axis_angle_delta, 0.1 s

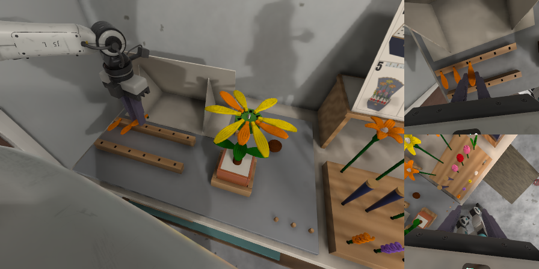R 335 -300 1103, 0 0 -100, -77 -64 0, 63. L 424 432 880, 0 0 -100, -2 -100 0, 21. Base. Head 28 50. Camera 137 36 1330, 56 30 -77, 47 -88 0

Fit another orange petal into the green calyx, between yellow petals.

right position: 0.0 0.0 0.0
left position: 1.3 -1.6 4.4; rotation: 0.02 0.06 -1.00 21.5; gripper: 0.0
base: 0.0 0.0 0.0
